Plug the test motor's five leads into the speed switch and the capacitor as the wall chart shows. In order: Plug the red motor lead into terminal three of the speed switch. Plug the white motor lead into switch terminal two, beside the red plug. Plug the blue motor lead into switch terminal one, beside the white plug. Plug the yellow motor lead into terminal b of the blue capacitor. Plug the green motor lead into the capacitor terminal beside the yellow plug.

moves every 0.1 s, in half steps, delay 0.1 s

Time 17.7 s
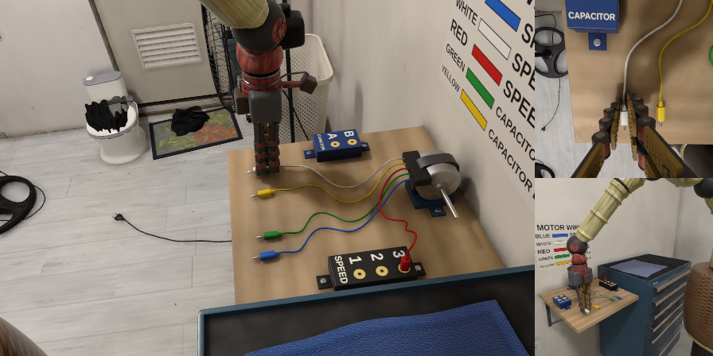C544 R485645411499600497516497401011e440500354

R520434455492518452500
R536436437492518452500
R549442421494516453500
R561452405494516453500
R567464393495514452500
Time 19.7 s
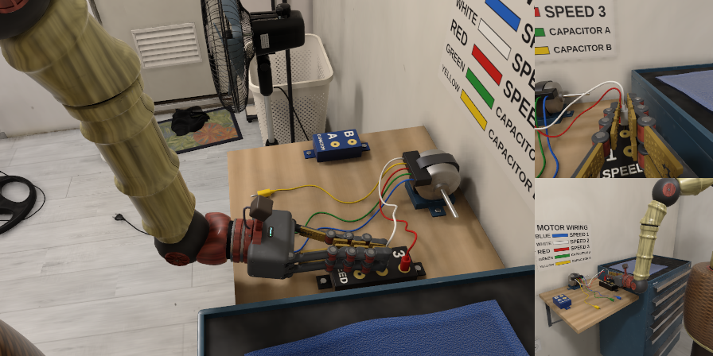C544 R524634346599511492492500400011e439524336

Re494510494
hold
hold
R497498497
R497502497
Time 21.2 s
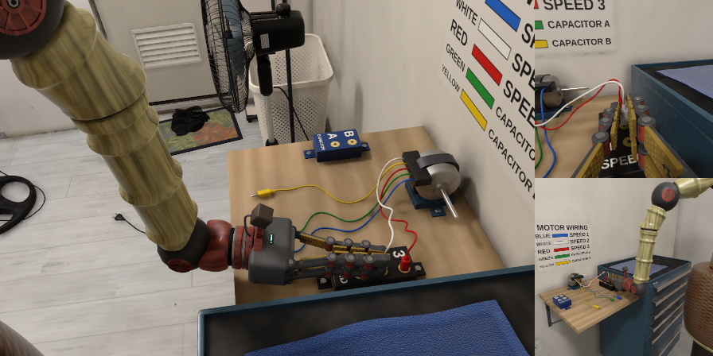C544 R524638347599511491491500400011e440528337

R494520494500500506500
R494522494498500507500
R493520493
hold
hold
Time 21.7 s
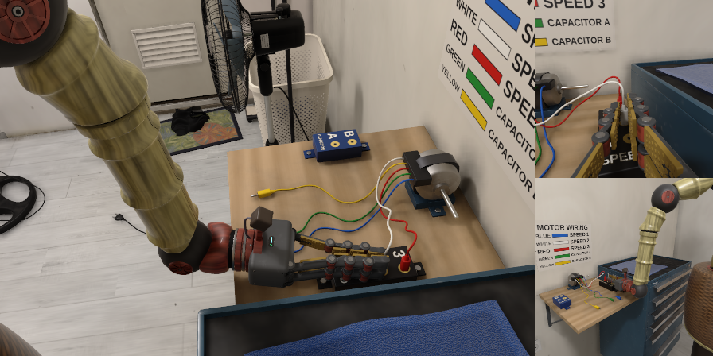C544 R524639347599510491491500400011e440530337

R494510494500500506500
R497502494501500504500
R499496496
R499494496501500501500
hold
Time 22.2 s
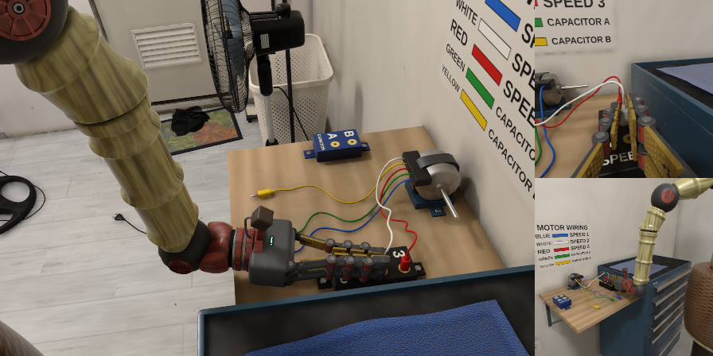C544 R524639347599511491491500400011e440529337

hold
hold
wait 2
R500494497500500500510
hold
hold
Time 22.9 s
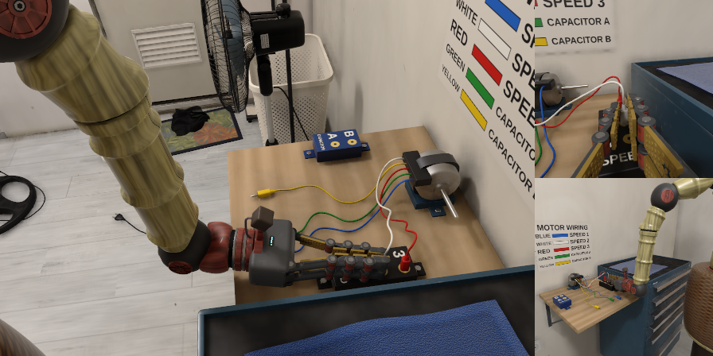C544 R524639347599512492492500400011e440528337

hold
hold
R497498497
hold
hold
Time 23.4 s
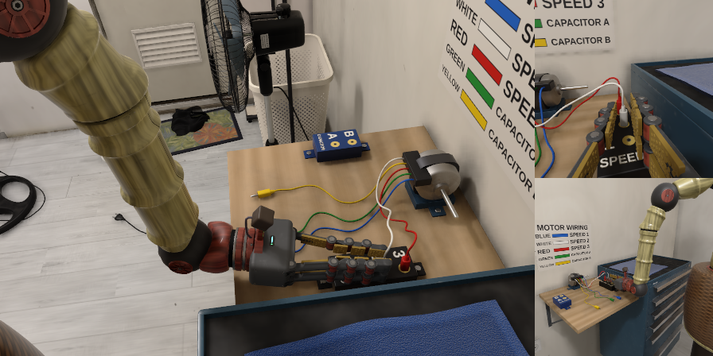C544 R524639346599511491491500400021e440528337

R493494498500502503500
R487490498501504510500
R479484501501508521500
R473478501501512535500
R473472504501512544500
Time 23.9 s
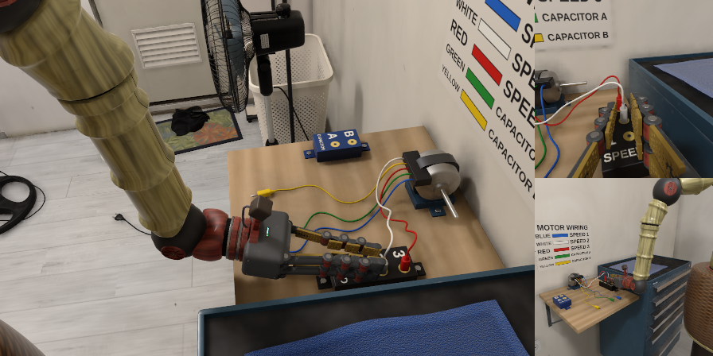C544 R522637347597522488488499401021e437523337

R473470507501512547500
R472472508499510548500
R466474514499508548500
R459476518499504548500
R450480521499502548500
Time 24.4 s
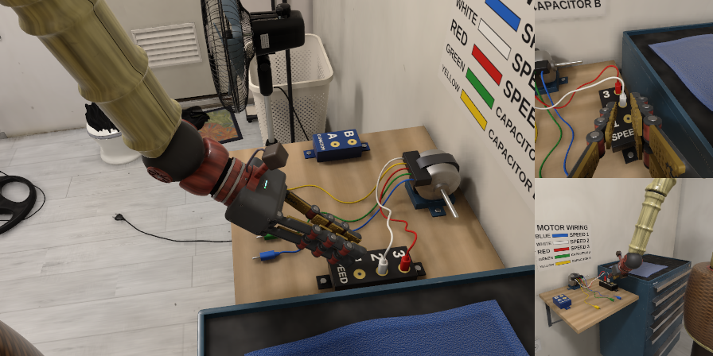C544 R513631350576561480481491402021e430493332

R446484522502498548500
R443490522502496548500
R442494520504492550500
R442498520505488548500
R445504520506486547500
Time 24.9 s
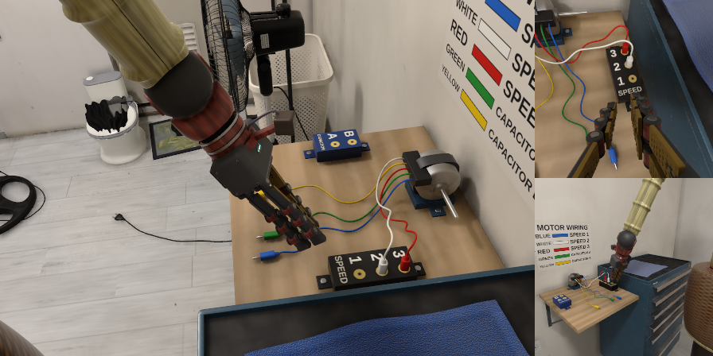C544 R498629356546588485491487401021e430477329

R450514518508486548500
R460524516508486548500
R472530511506484544500
R480534505508484543500
R489534503509486541500
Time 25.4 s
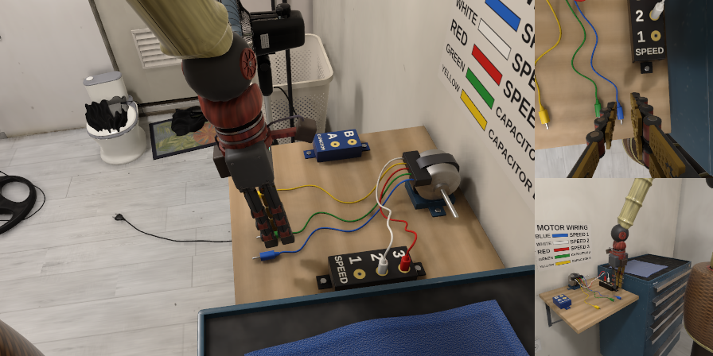C544 R489635360510599493508493401021e441476330

R493532501508488540500
R497524500507490530500
R497516500505494517500
R499506499
hold
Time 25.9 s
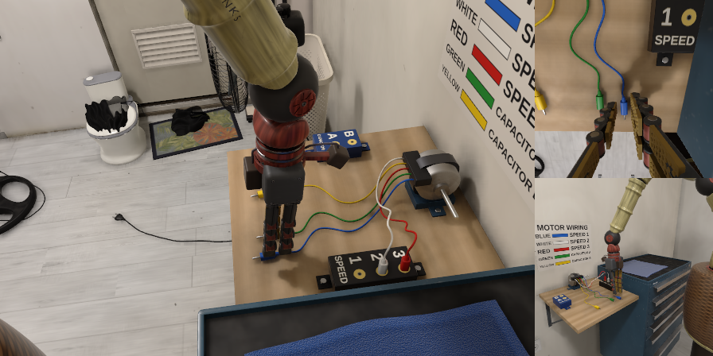C544 R489642361489599498516500401021e451483330

hold
R499506496
R499518496
R499526496
R500524497
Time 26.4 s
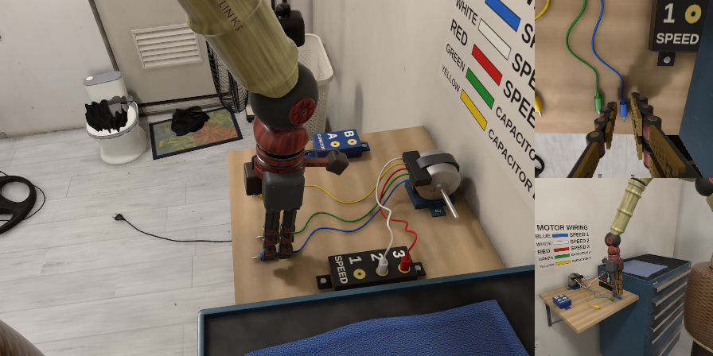C544 R489645361489599498516500401021e453485331

R499518499
R499510499
hold
hold
R497498497500498500479
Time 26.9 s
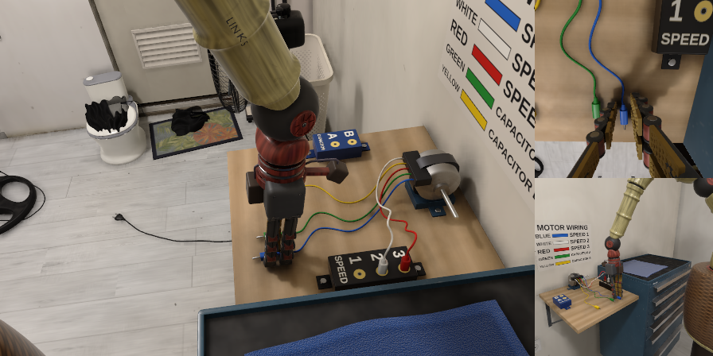C544 R489648361489599498516500401021e454488332

hold
hold
hold
hold
hold
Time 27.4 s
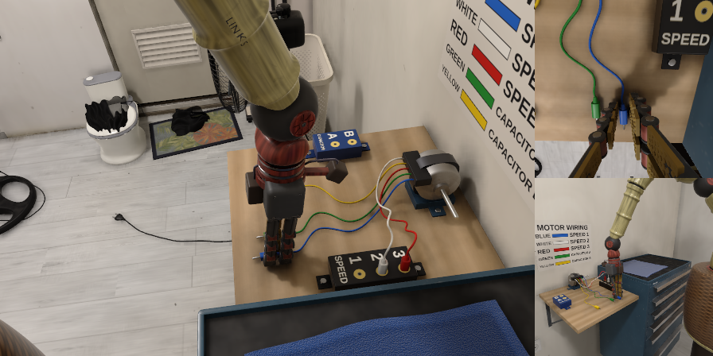C544 R489648361489599498517500401013e454488332

hold
hold
hold
hold
R500496497500502500500
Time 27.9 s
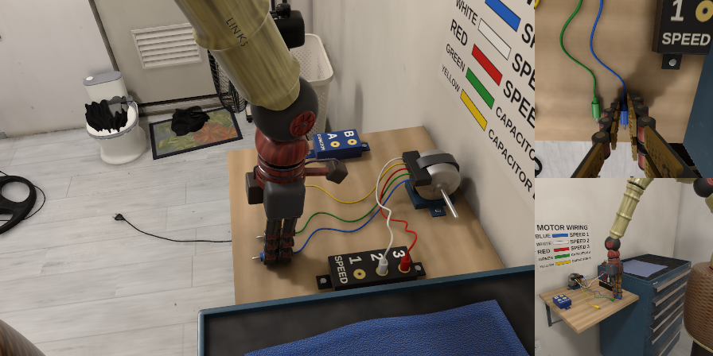C544 R489648361489599498517500401011e454488332

R497488497500504494500
R497478497497504486500
R496464496496508473500
R497454494493512465500
R502448493492514460500
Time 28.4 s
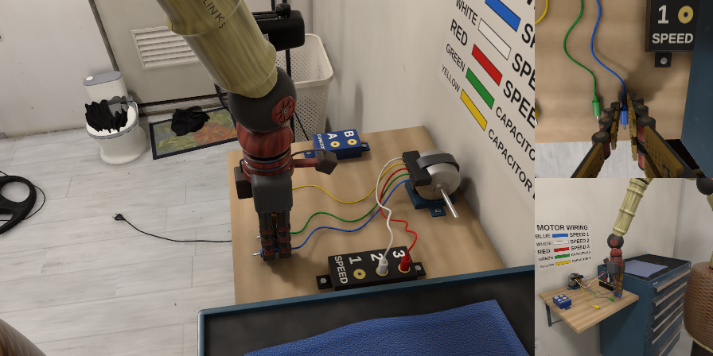C544 R488642360505600496510495401011e446480332

R507446493492514460500
R519444490494514459500
R529444483494516456500
R537448478494516453500
R543458475492514452500
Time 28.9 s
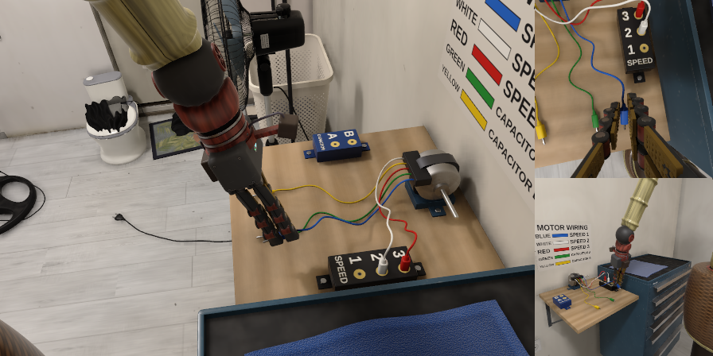C544 R494629357540591487494488401011e431475329

R548470475494512450500
R551486475496510450500
R551496472498506452500
R550500471498502452500
R547502471499500450500
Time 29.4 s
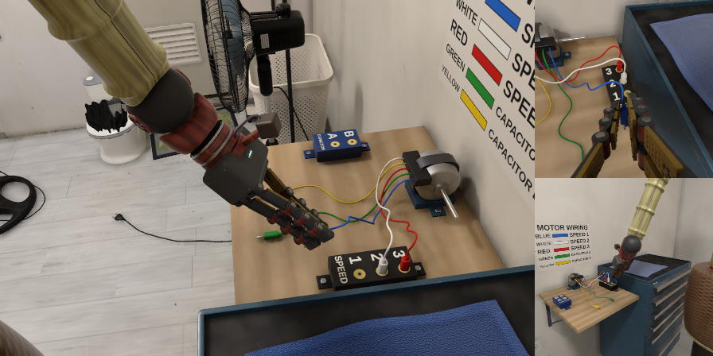C544 R506626351572567480482490402011e427485331

R541506474499496450500
R536510476501494452500
R529514481502490451500
R520518483501488452500
R512522486499486453500
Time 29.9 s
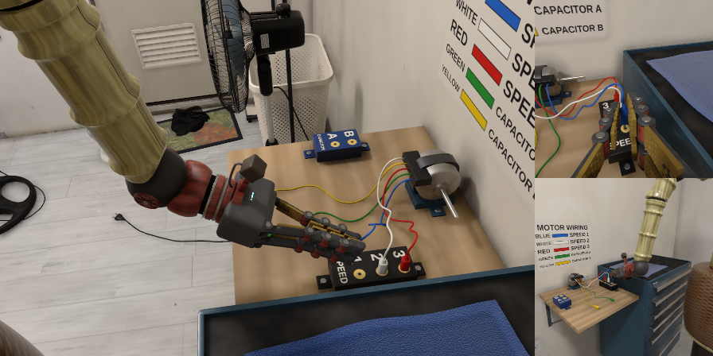C544 R515630347594532486486498401011e433507336

R504518490499488459500
R499514493500492472500
R497506494500496483500
hold
hold
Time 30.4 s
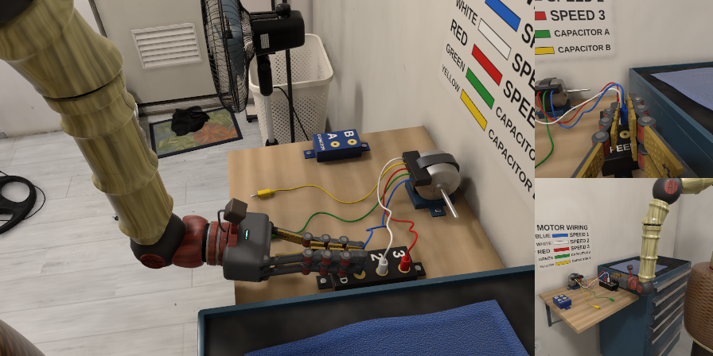C544 R516634346599511492492500400011e436522339

hold
hold
R499500499
R499504499
R496508499499500499500
R497508497
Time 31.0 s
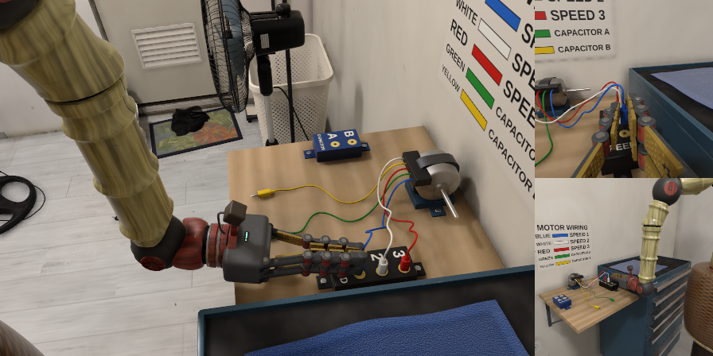C544 R516634346599511492492500400011e436524340

R497508497
R499508499
R497508497
R497510497500500503500
R496510496
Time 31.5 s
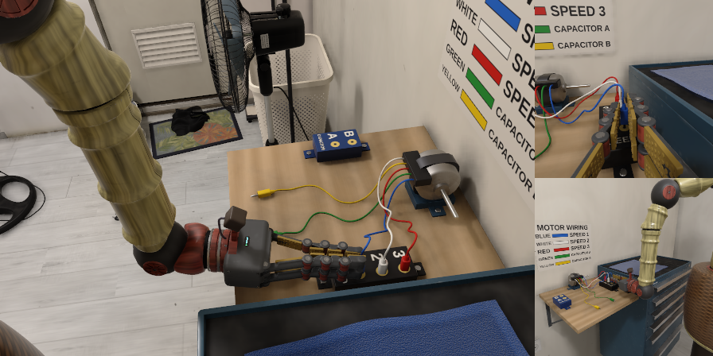C544 R516637346599510492492499400011e437527341

R496512496
R496514496499498504500
R494516494
R494516494
R492516494499500504500
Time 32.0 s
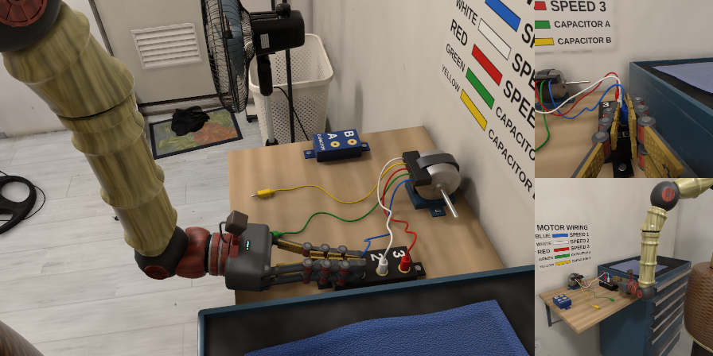C544 R516639346599510492492499400011e438529341

R492520494498500507500
hold
hold
R494510494500500506500
R499500496501500504500
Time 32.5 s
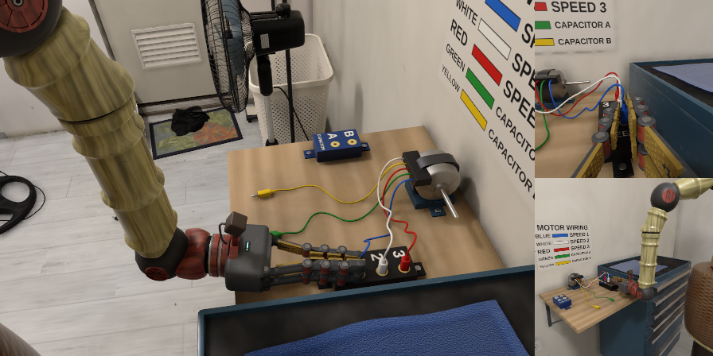C544 R516639346599509492492498400011e438530341

R499496496501500501500
R499494496
hold
hold
hold
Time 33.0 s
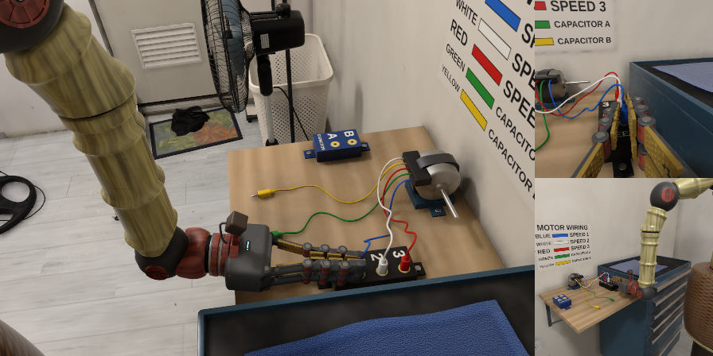C544 R516639346599510492492499400011e437529341

hold
hold
R499494499500500500510
hold
hold
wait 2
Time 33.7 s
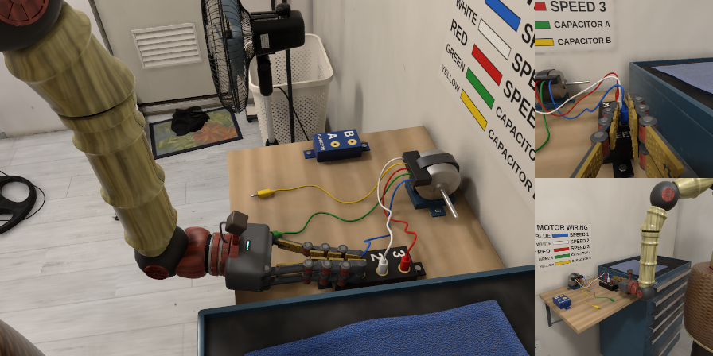C544 R516639346599510492492499400019e437528341

hold
R494496497501502504500
R486492497501504510500
R479482501501506521500
R473478504501510535500
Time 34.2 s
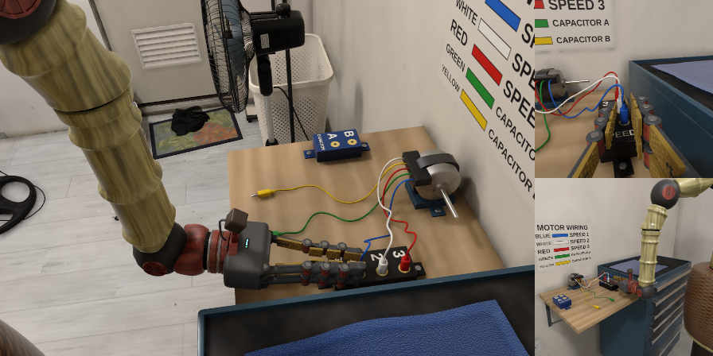C544 R514639346598515491491499400021e435522341

R474470511501512544500
R476470521499512548500
R477472536499508548500
R474474551499506548500
R467476563499502548500
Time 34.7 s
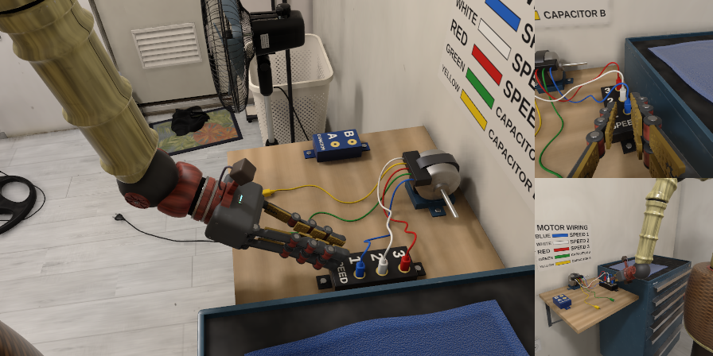C544 R509633351587547483484494401021e429500338

R461478577499498548500
R456484584499496548500
R456490587501492550500
R455494588502490548500
R456496587504486550500
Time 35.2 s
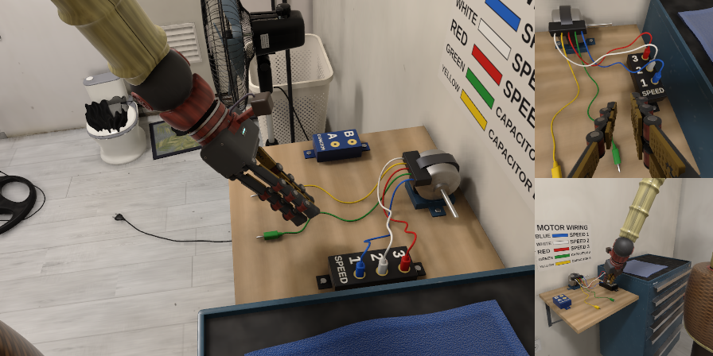C544 R499629370560578484490487401021e426484339

R456504581504484550500
R462514576506482550500
R468526565506482550500
R478534552508482548500
R485536537508482548500
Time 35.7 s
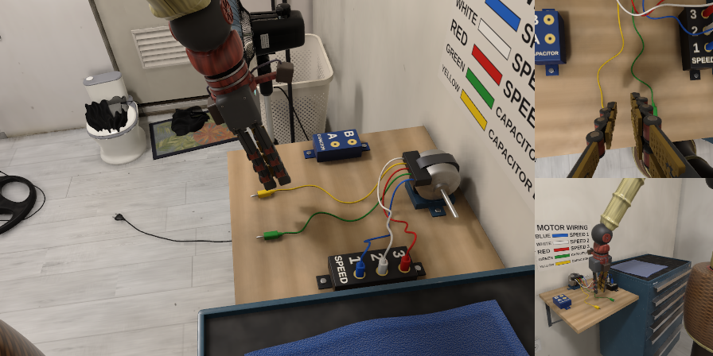C544 R489633392520598492510490401021e435484346

R491536523506482547500
R497528511507484538500
R499522504505490526500
R500512500504496513500
hold
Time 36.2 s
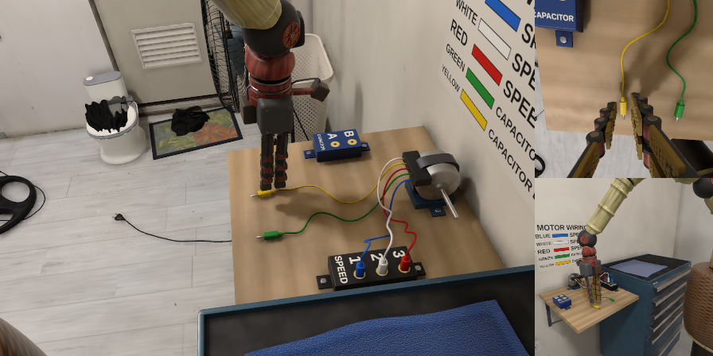C544 R488641397490599497524499403021e446494347

hold
R497496497
hold
R499502496
R499512496500502500500
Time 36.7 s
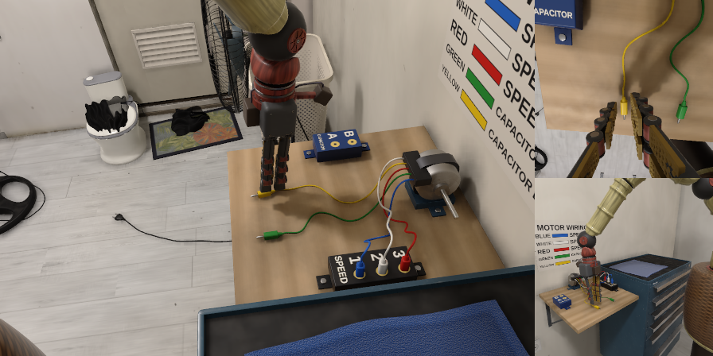C544 R487642397489599497524500403021e446494347

R497520497
R497524497
R499520499
R499514499
R499506499
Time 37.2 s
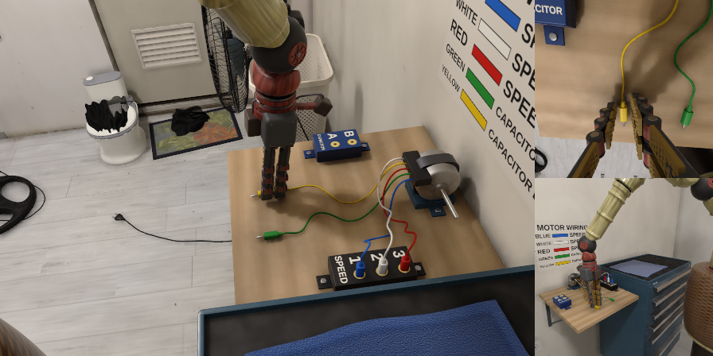C544 R487648397489599497523500403021e448498349

hold
hold
R497500497500500500479
hold
hold
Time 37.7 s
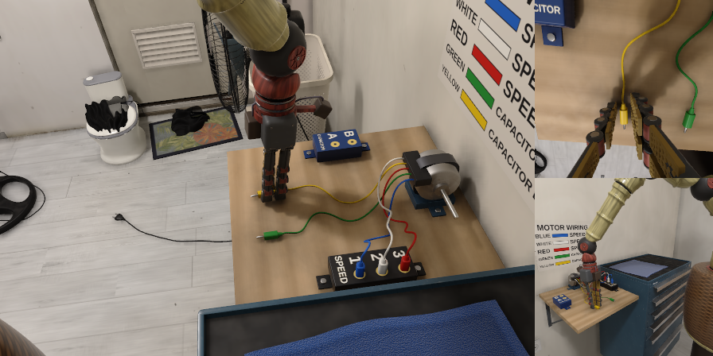C544 R487648397489599497523500403021e448498349

hold
hold
hold
R499498499
hold
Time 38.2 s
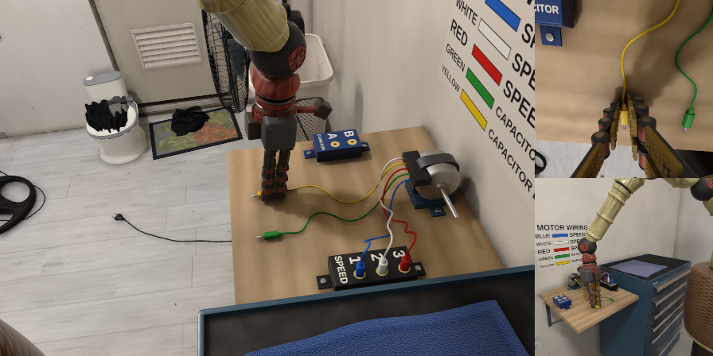C544 R487648396489599497523500403011e448498349

hold
hold
R499494499500500497500
R496484499500502492500
R496470499499504479500
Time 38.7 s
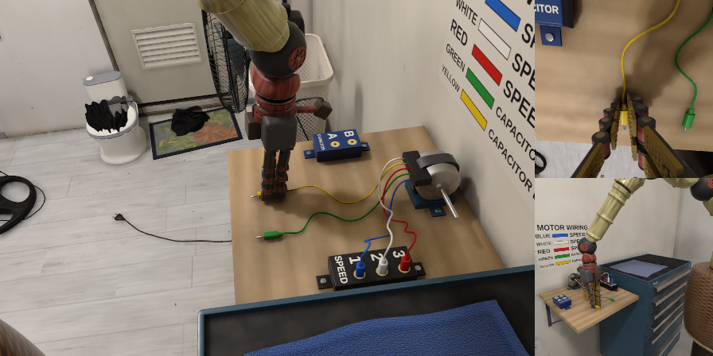C544 R487648396490599497523499403011e447497349

R497454500498504463500
R504444504496506456500
R511436511496508453500
R525436520498508452500
R538440527498508452500
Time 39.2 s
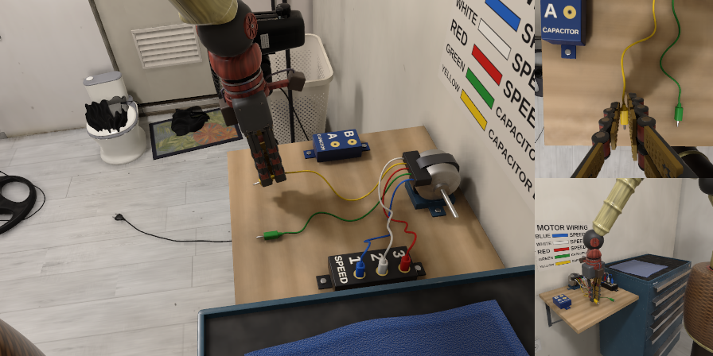C544 R489636398523597495516491402011e432486349

R550448535501508452500
R559458538502506451500
R563472539505504451500
R564484540508500451500
R565494538508498451500
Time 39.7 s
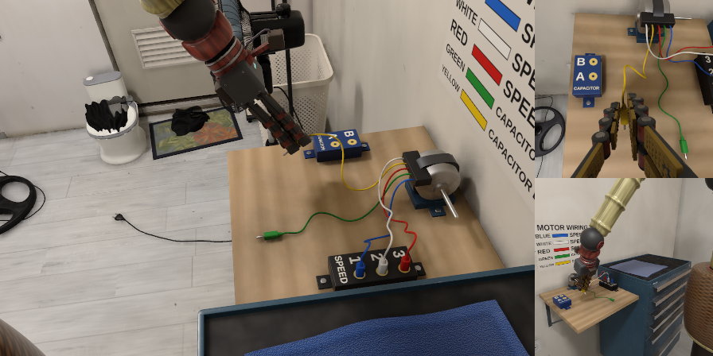C544 R503626408560580494506488401011e427491354

R565500538511494451500
R560502536512492452500
R556504532513488454500
R546508525515484452500
R538512516515480452500
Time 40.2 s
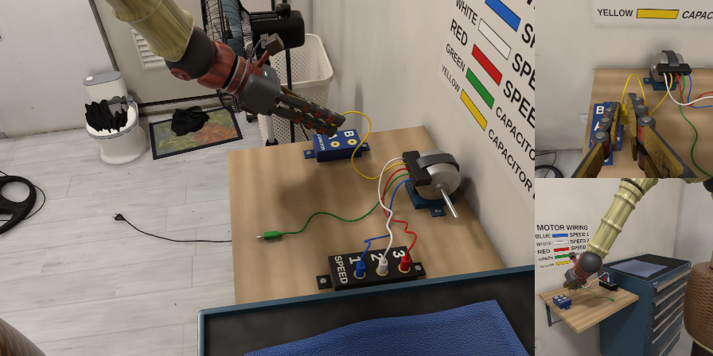C544 R519627418586550505509494401011e428509361

R527516510516478454500
R515518504515478455500
R506516500513482462500
R500510497509486475500
R500502497506492486500
